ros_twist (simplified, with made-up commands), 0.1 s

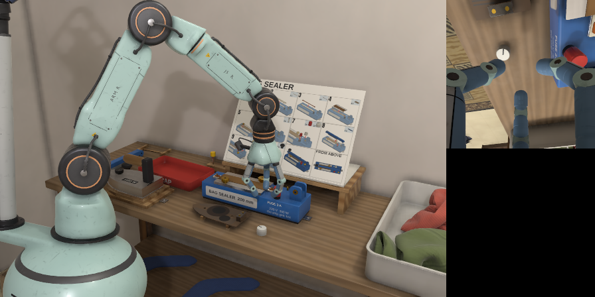R 239 -379 121, 1 -4 -100, 63 -77 4, 42, tips 0 -29 147, 25 14 146, -25 15 146. Base. Camera -847 -668 665, 87 33 -35, 35 -94 -1

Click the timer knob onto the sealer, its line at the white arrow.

twist: {linear: {x: -0.093, y: 0.005, z: -0.077}, angular: {x: 0.03, y: 0.10, z: 1.12}}
gripper: {position: 0.042}
thumb: {thumb_x: 0.000, thumb_y: 0.000, thumb_z: 0.000}
index: {index_x: 0.000, index_y: 0.000, index_z: 0.000}
middle: {middle_x: 0.000, middle_y: 0.000, middle_z: 0.000}
cmd_vel: {linear: {x: 0.000, y: 0.000}, angular: {z: 0.00}}
